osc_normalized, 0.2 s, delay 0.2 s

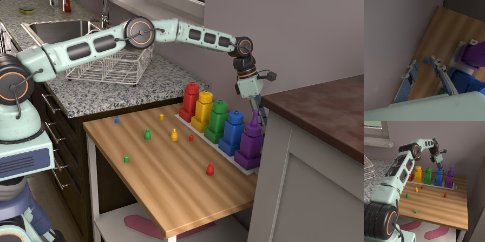R 798 -128 77, 26 -31 -91, -77 -64 0, 41. Base. Camera -85 -1015 700, 47 75 -46, 86 -51 5

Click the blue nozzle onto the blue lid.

[0.004, 0.000, -0.130, 0.000, 0.000, 0.000, 0.41, 0.000, 0.000, 0.000]
